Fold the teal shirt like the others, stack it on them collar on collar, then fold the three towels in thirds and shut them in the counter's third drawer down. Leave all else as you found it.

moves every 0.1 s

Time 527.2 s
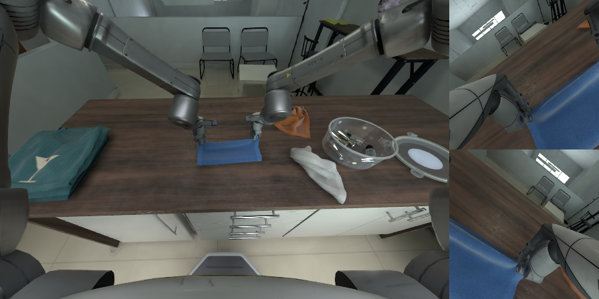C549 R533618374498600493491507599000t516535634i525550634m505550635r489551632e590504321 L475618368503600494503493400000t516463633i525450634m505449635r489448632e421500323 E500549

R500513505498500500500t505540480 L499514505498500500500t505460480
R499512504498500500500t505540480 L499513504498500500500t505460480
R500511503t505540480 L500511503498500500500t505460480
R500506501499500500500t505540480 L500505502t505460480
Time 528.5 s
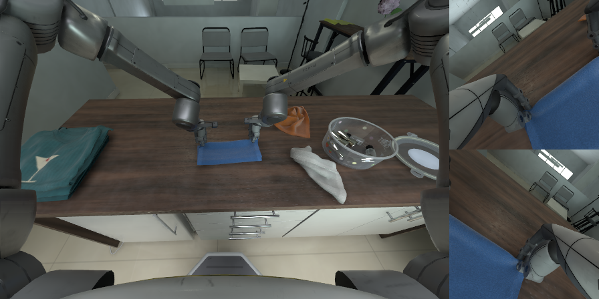C549 R533624376498599489491510599006t517538632i525559635m506562635r489564632e589509324 L475624370503600491503490400005t517461632i525440635m507438635r489433633e422505326 E500549

Rt497481502i500524500m501520501r500515499 Lt497520502i499477500m500480500r500492498
Rt499492500i499510500m500509500r500507499 Lt499509501i499490500m500491500r500495498
Ri500503500 Lt500502500i499498500m500498500
Ri500499500 Lt500499500
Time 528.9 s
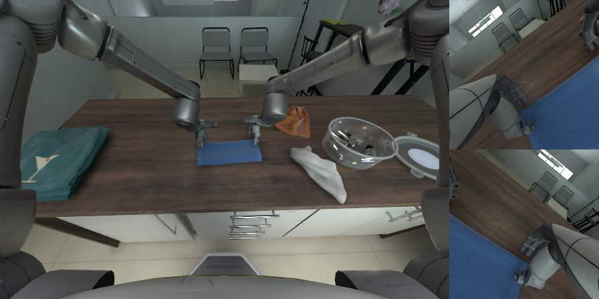C549 R533624376498599489491510599043t514521634i525581636m506580636r489580631e589509324 L475624370503599490503490400044t514479634i525419635m507420636r489421631e422505326 E500549

Lr500499500
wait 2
R499499499
L500499500
R500498499
L499498499
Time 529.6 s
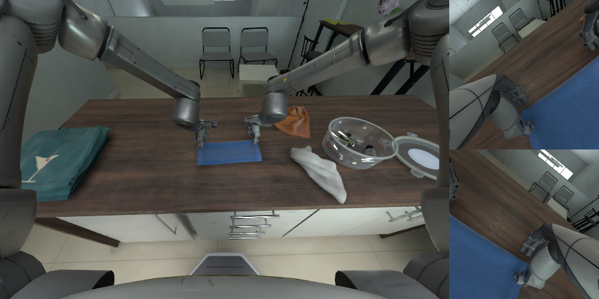C549 R533623376498599489491510599043t514521634i525580635m506580635r489580631e589509324 L476623370503600491503490400042t514478634i525420635m507420635r489420631e422505326 E500549

R500498499
R499494499501500500500 L500494499
R499489500502500500500 L500489500502500500500
R500485500503500500500 L500485500
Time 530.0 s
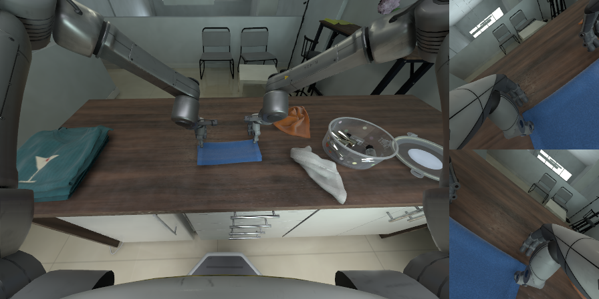C549 R533621377498600491491509599043t514521634i525580635m506580635r489580631e589508323 L475620371503600492503492400042t514478634i525420635m507420635r489420631e422504325 E500549

R500484500 L500484500502500500500
R500484500502500500500 L500484500503500500500
R500485500502500500500 L499485500503500500500
R500485500503500500500 L499485500502500500500
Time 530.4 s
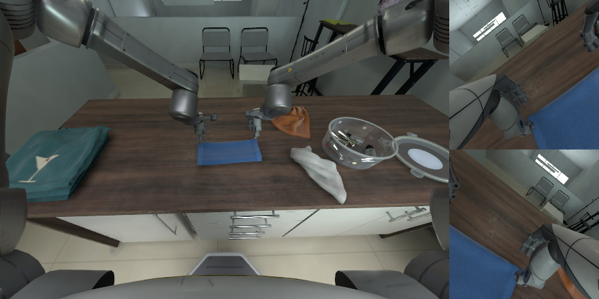C549 R533615377498600494491506599043t514521634i525580635m506580635r489580631e591504321 L475615371503600495503495400042t514478634i525420635m507420635r489420631e420500323 E500549

R499486500 L500485500502500500500
R499490500502500500500 L500490500e502495497
hold
L500499499
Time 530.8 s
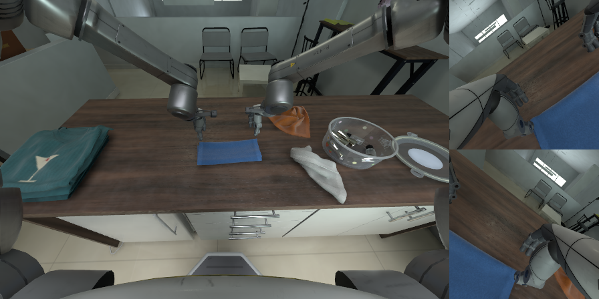C549 R533611378497600497491503600043t514521634i525580635m506580635r489580631e591502319 L475611372503600497503497400042t514478634i525420635m507420635r489420631e420496321 E500549

hold
L499499499
R491497505500499500500 L495497510501501499500
R480493514501499501500e483503509 L491494524503502499500e482514503
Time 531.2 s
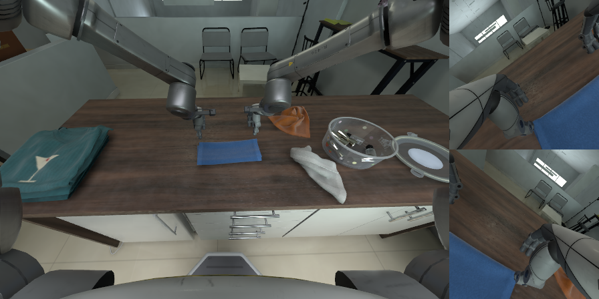C549 R530610380497600497491503600043t514521634i525580635m506580635r489580631e590502320 L474610375504600498502498400042t514478634i525420635m507420635r489420631e419497321 E500549

R473492519502499502500e479504511 L487492533503503499500e478518504
R471491520503498502500 L485492535503503499500e484514503
R472491520503498501500 L486491534503503498500e490511502
R474491519503499501500 L488491533504503498500
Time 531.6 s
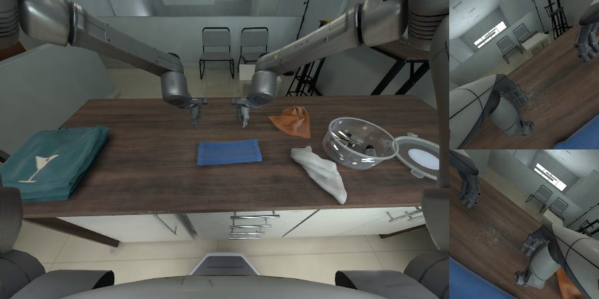C549 R519607389496600500488500599043t514521634i525580635m506580635r489580631e582503323 L469607390505600501497501400042t514478634i525420635m507420635r489420631e412502321 E500549

R474491519503499502500 L488490533504503499500
R474491520503499502500 L488491534504503499500
R474492520503499502500 L487492534504503498500
R473492520503498502500 L487492534503503498500
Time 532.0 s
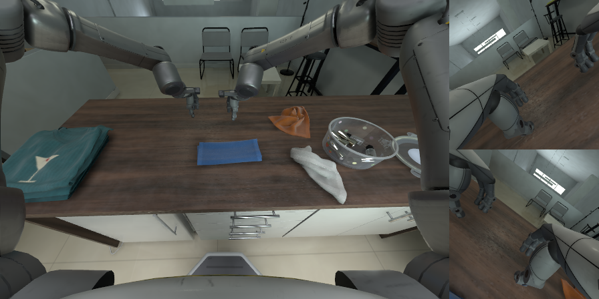C549 R507604398493600503487496599043t514521634i525580635m506580635r489580631e574507327 L464604405507600506493506400042t514478634i525420635m507420635r489420631e408507322 E500549

R473491519503498502500 L488491534503503498500
R474491518503499502500 L488491532504502499500
R483494512 L492494521503502499500
L497496508502501499500
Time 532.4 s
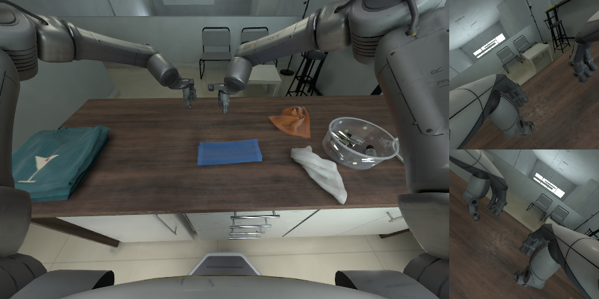C549 R498601405492599506485493599043t514521634i525580635m506580635r489580631e568511329 L460601417509599508489509401042t514478634i525420635m507420635r489420631e405516324 E500549

hold
R502499498
hold
hold
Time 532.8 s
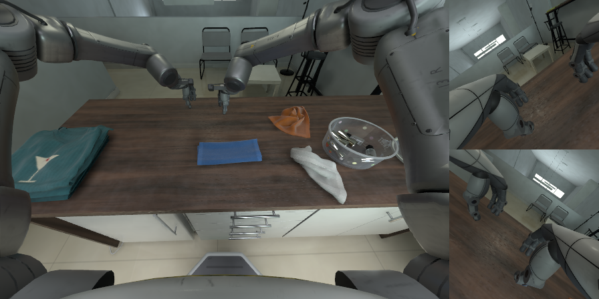C549 R498601405491599506485493599043t514521634i525580635m506580635r489580631e567511329 L460601417509599509490510401042t514478634i525420635m507420635r489420631e404516324 E500549

L502500498
L503500498
hold
hold
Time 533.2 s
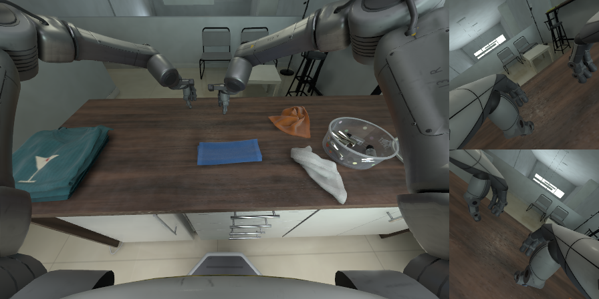C549 R498601405491599506485493599043t514521634i525580635m506580635r489580631e567511329 L460601417509599509490510401042t514478634i525420635m507420635r489420631e405516324 E500549

hold
hold
B501497493
B502491480
R503499499 B504484464
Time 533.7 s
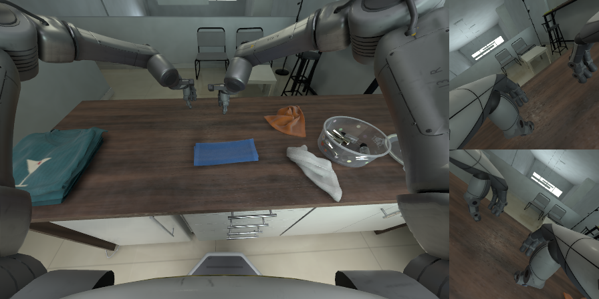C549 R499601405492599506485493599043t514521634i525580635m506580635r489580631e567511330 L461601417510599509490510401042t514478634i525420635m507420635r489420631e405516323 E500549

B506478450
B507473439
B507470432
B506469429
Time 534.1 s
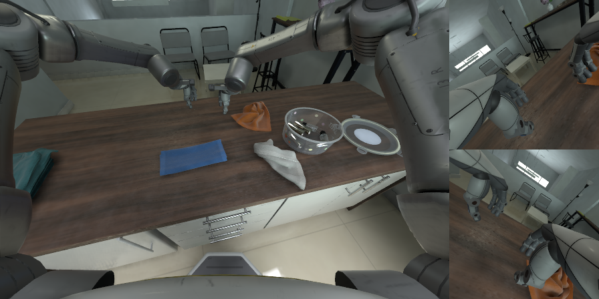C549 R499601405491599506486493599043t514521634i525580635m506580635r489580631e563511330 L461601417509599509489510401042t514478634i525420635m507420635r489420631e401516321 E500549

B506470431
B506473437
B506478447
B504484461
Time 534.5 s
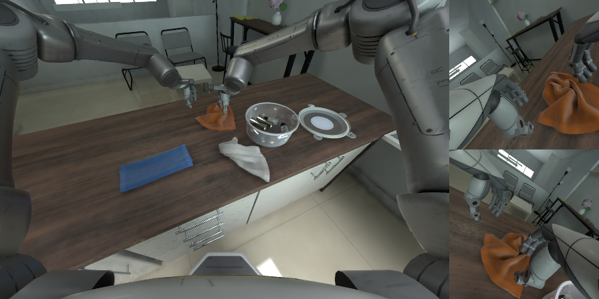C549 R498601405491599506485493599043t514521634i525580635m506580635r489580631e564511330 L460601417509599509490510401042t514478634i525420635m507420635r489420631e401516322 E500549

B502490477
hold
hold
hold
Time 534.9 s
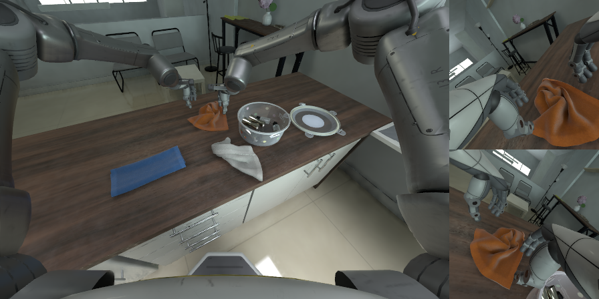C549 R498601405491599506485493599043t514521634i525580635m506580635r489580631e568511330 L460601417509599509490510401042t514478634i525420635m507420635r489420631e405516324 E500549

hold
hold
hold
hold
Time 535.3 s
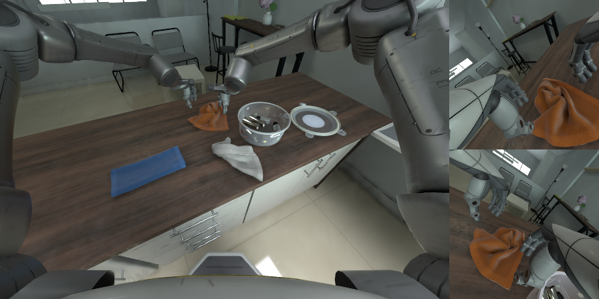C549 R498601405491599506486493599043t514521634i525580635m506580635r489580631e567511329 L460601417509599509490510401042t514478634i525420635m507420635r489420631e405516324 E500549

hold
hold
hold
R501511501 L500511500
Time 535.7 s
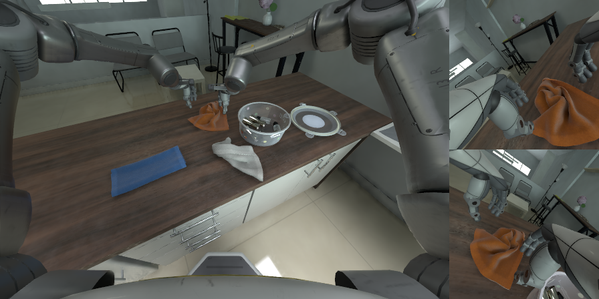C549 R498601405491599506485493599043t514521634i525580635m506580635r489580631e568511329 L460601417509599509490510401042t514478634i525420635m507420635r489420631e405516324 E500549

R501523504 L500523501
R501530505 L500530501
R501529506 L500529502
R502528505501500501500 L499527501
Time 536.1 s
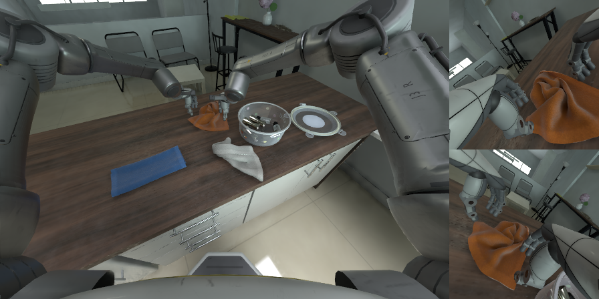C549 R499614408491599506485493599043t514521634i525580635m506580635r489580631e565519332 L460614418509599509490510401042t514478634i525420635m507420635r489420631e407522327 E500549

R501526503 L499526500
R501522501 L499522499
R501517500 L501518498
R501514499 L501514498
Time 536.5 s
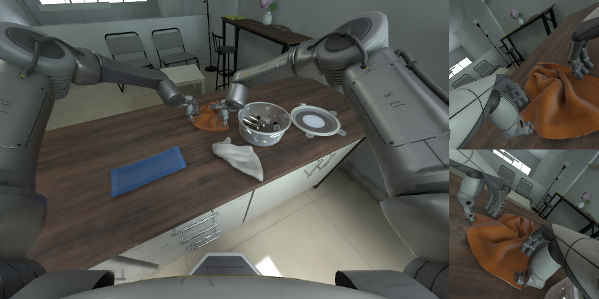C549 R499623409491599506485492599043t514521634i525580635m506580635r489580631e563525334 L460623418510599509489510401042t514478634i525420635m507420635r489420631e408528329 E500549

R501514498 L501514498
R501514498 L501514498
R500513498 L501513498e508511505
R500508498 L501508498
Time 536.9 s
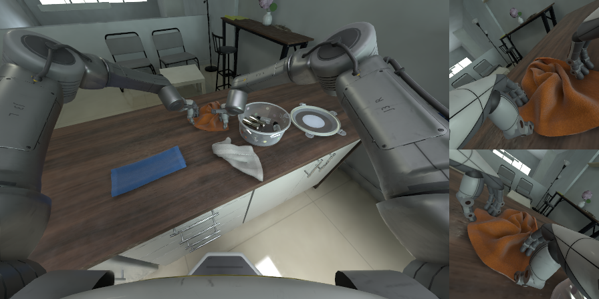C549 R499628409491599507485492599042t514522634i525580635m506580635r489580631e562529335 L459628419509599509490510401041t514478634i525420635m507420635r489420631e410531331 E500549

Rt500501500
hold
Rt500499501
Rt500500501i500498500m500498500r500498500 L501505500500499500500t500501501i500501500m500502500r500501500
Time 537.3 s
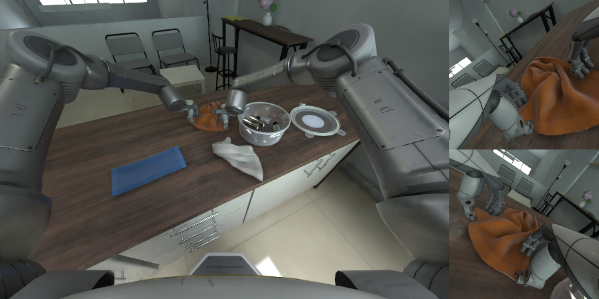C549 R499628410491599506485492599041t514523634i525580635m506580635r489580631e562530336 L459628419509599509489510401041t514477634i525420635m507420635r489420631e411531331 E500549

Rt500503501i500495500m500495500r500495500 Lt500497501i500505500m500505500r500505500
Rt501504500i500495500m500495500 Lm500505500
Rt501504500i500495500m500495500r500495500 Lt501496500i500505500m500505500r500505500
Rt501505500i500495500m500495500r500495500 Lt501495500i500505500m500505500r500505500
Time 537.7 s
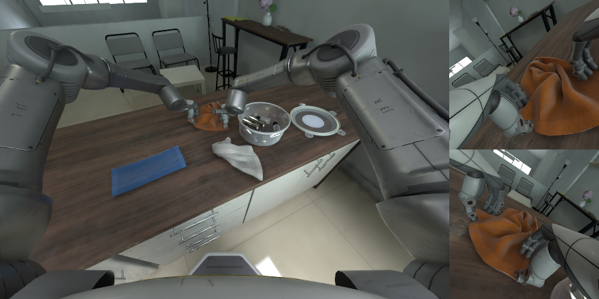C549 R499628410491599506485493599033t514524634i525574635m506574636r489574631e562530336 L459628419509599509490510401033t514475634i525426635m507426636r489425631e411531332 E500549

Ri500495500m500495500r500495500 Lt501495500m500505500r500505500
Ri500495500m500495500r500495500 Li500505500m500506500r500505500
Rt501505500i500495500m500495500r500495500 Lt501495500i500505500m500506500r500505500
Rt501506500i500495500m500494500r500495500 Lt501495500i500505500m500506500r500505500
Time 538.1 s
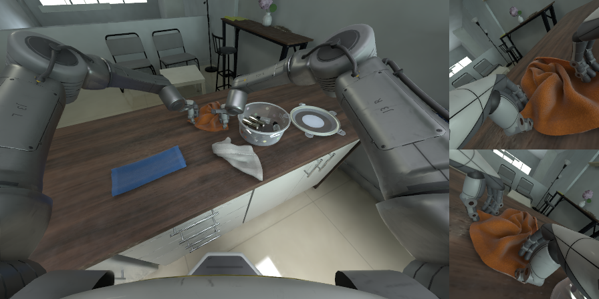C549 R499628410491599506485493599025t515527634i525567636m506568636r489568631e562530336 L460628419509599509490510401023t515472634i525432635m507433636r489432631e411531332 E500549

Ri500495500m500494500r500495500 Lt501494500i500505500m500506500r500505500
Rt501506500i500495500m500494500r500495500 Lt501495500i500505500m500506500r500505500
Rt501506500i500494500m500494500r500495500 Lt501494500i500505500m500506500r500505500
Rt501506500i500494500m500494500r500495500 Lt501494500i500505500m500506500r500505500
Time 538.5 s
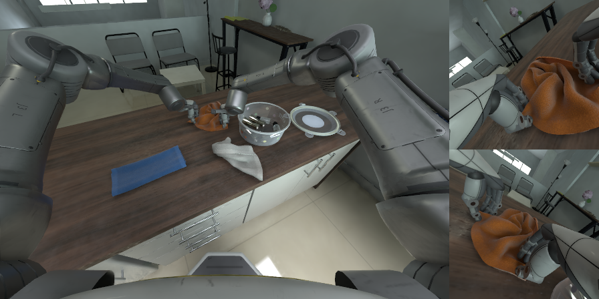C549 R498628410490599506485492599013t515532635i525561636m506561636r489561631e562530336 L460628419509599509490510401011t516467634i525438636m507441636r489438631e411531332 E500549

Rt501506500i500494500m500494500r500495500 Lt501494500i500505500m500506500r500505500
Rt501507500i500494500m500494500r500495500 Lt501494500i500505500m500506500r500505500
Rt500502499i500494499m500493499r500495500 Lt501496500i500506500m500506500r500505500
R501505500t501505499i499497499m500497499r500494500 Lt500498499i500506499m500502499r500505500
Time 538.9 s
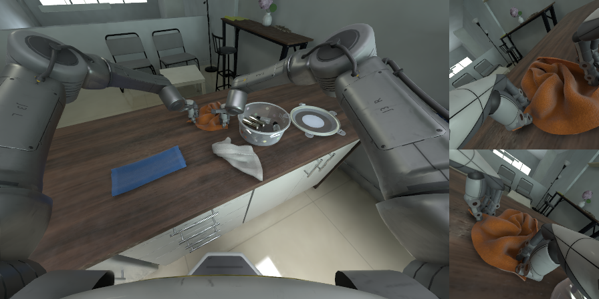C549 R498628410490599507485492599006t516533635i526554636m507556637r489555632e562530336 L460628420509599509490510401005t516465635i525443637m507445637r489444631e411531332 E500549

Rt502521494i497490496m500493496 Lt501496499i500506499m500503499r500505500
Rt504536486i495483492m499489494 Lt502479494i498510496m499507497
Rt506545478i494477488m499486492 Lt504464486i495517492m499511495
Rt506542478 Lt506454477i494523488m498515492
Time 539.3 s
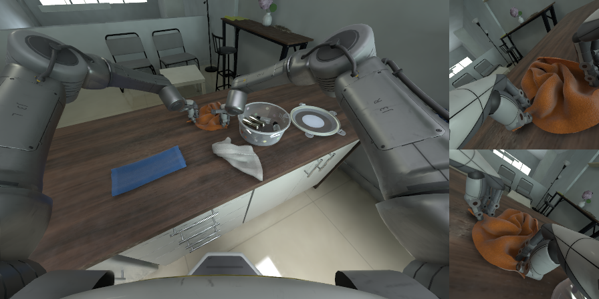C549 R498628410490599507485492599000t517538634i526553635m505554635r489551631e562530336 L460628419509599509490510401002t516463635i527446636m507445636r489448631e411531332 E500549

Rt506541478 Lt506456477
Rt505541478 Lt506456477i492521489
Rt505541478m503489494 Lt506456477i494523488
Rt505541478 Lt506456477m496516492
R501503499t505541478 L500504498t506456477i494524488
R501498499t505541478 L500499498t506456477
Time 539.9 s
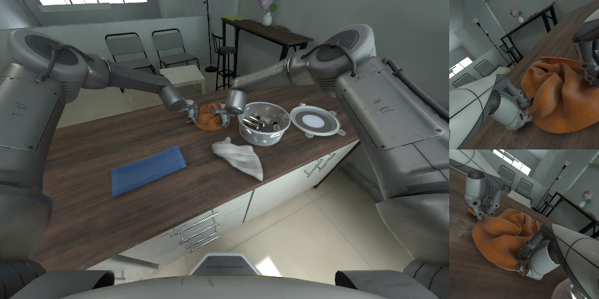C549 R498628410490599507485492599000t517539634i526554635m502553634r489550631e562530336 L460628419509599509490510401001t516462635i525446636m508445636r489449631e411531331 E500549

R501492499t505541478 L500493498t506456477
R501487499t505541478 L500488498t506455477
R501483498t505541479i493476488e500490498 L500483497t506455477
R502478496500502500500t505541479e500488498 L499479495500499500500t506455477
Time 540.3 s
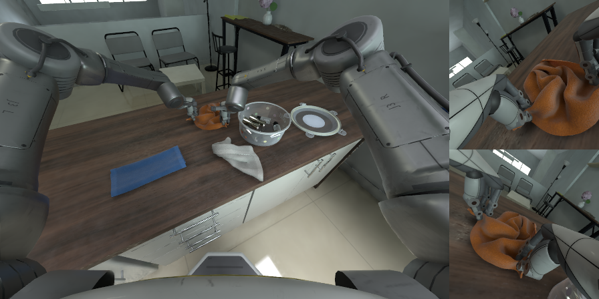C549 R499624409490599506485492599000t517540634i526554636m502552634r489550631e562526334 L459624418509599509490510401001t516462635i525446636m508445637r489449631e410528329 E500549

R502475495500504500500t505541478m503489494 L498475493500497500500t506455477
R503474495500504500500t506541478i493475487 L497473493500495500500t506455477
R504474495500504500500t506541478m503488494 L497474493500495500500t506455477m497517491
R503473496500505500500t506541478 L497474493500496501500t506455477
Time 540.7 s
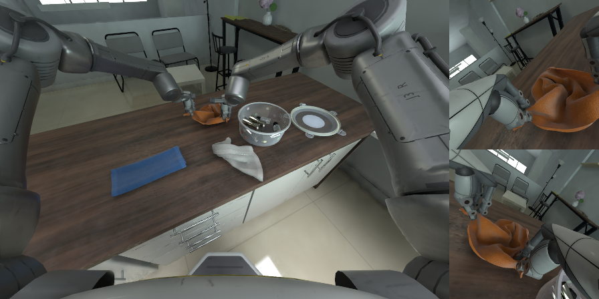C549 R500614408491599507491492599000t517540634i525554636m503553635r489551631e564518332 L458614417509599510496510401000t516462635i525446636m508445637r489449631e408519327 E500549

R502476496500504500500t506541478m502488494 L497475493500496501500t506455476
R502484496500502500500t506541478 L498484495t506455476i493524487
Rt506541478 Lt506455476
Rt506541478m501488493 Lt506455476
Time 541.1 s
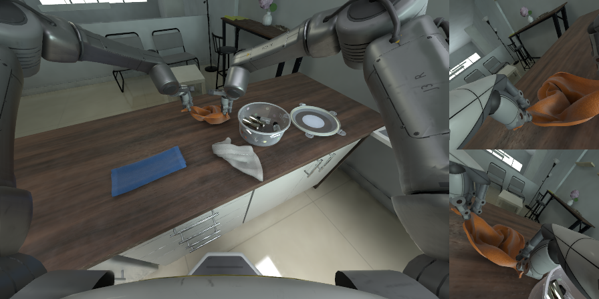C549 R500607407491599508495492600000t517540634i525554636m505552635r489551631e565514331 L457607415508599510499510401000t516462635i526446636m508445637r489449631e407515325 E500549

Rt506541478 Lt506455476
Rt506541478 Lt506455476
Rt506542478 Lt506455476
Rt506542478 L501498497t506455476
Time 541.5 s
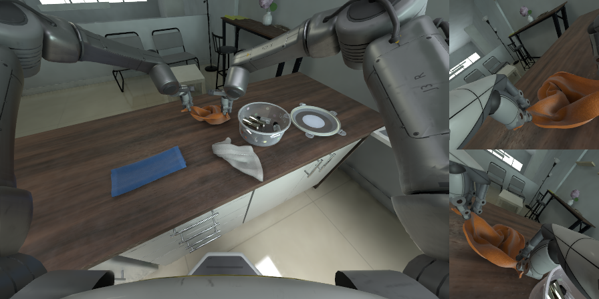C549 R500607407491599508495492600000t517540634i525554636m504552635r489551631e565514331 L457607415508599510499510401000t516462635i526446636m508445637r489449631e407515325 E500549

R501499498t506542478 L501498497t506455476
Rt506541478 Lt506455476
Rt506541478 Lt506455476
Rt506541478 Lt506455476
Rt506541478 Lt506455476
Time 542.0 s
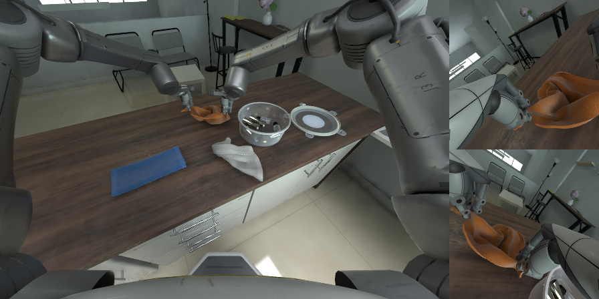C549 R500607407491599508495492600000t517540634i525554636m504552635r489551631e565514331 L457607415508599510499510401000t516462635i526446636m508445637r489449631e407514324 E500549

R500492498t506541478 L498491497500499500500t506455476
R499479499500501500500t506541478 L494478496500497500500t506455476
R497468499t506541478 L492468495500496500500t506455476
R496465498t506541478 L492466494499496500500t506455476
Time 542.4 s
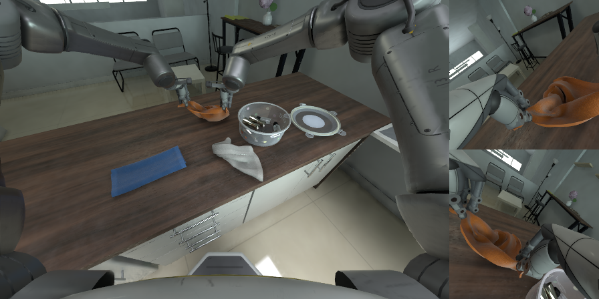C549 R499600407491599508496492600000t517540634i525554636m504552635r489551631e566510329 L454600414508599510503510401000t516462635i526446636m508445637r489449631e405510322 E500549

R496465498t506541478 L491466494499496500500t506455476
R497467499500501500500t506541478 L491466495500496500500t506455476e495486490
R497466500t506541478 L491467496500496500500t506455476e496487491
R497467499t506541478 L492466495499496500500t506455476e495489491
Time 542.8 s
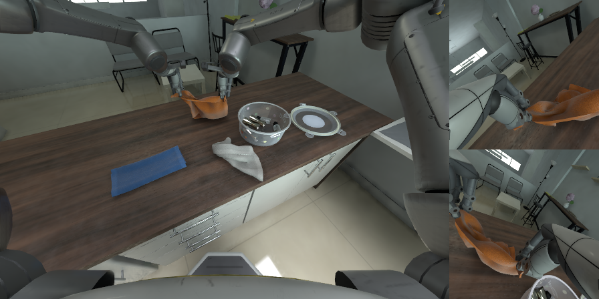C549 R497584407491599508497492600000t517540634i525554636m504552635r489551631e567504327 L449584412507599510510509401000t516462635i526446636m508445637r489449631e402503316 E500549

R497466499t506541478 L491466495499496500500t506455476e495490491
R496466499t506541478 L491466495500496500500t506455476
R494465499t506541478 L490465495500496500500t506455476
R492464498t506541478e491490496 L489463494500496500500t506455476
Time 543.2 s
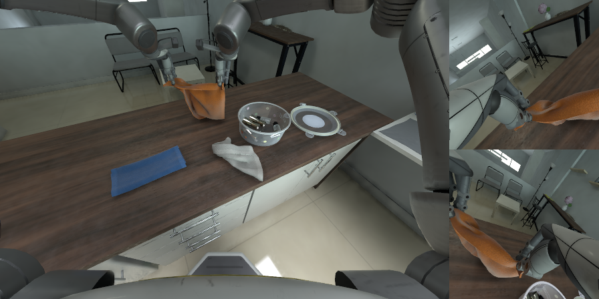C549 R495569407491599508497492600000t517540634i525554636m504552635r489551631e567500324 L445569411507599510515509402000t516462635i526446636m508445637r489449631e399497311 E500549

R490462498t506541478e489490496 L487462494500496500500t506455476i493524488
R488461498t506541478 L487461494499496500500t506455476
R489462498t506541478 L487461494499496501500t506455476
R489462498t506541478 L487462495500496501500t506454476
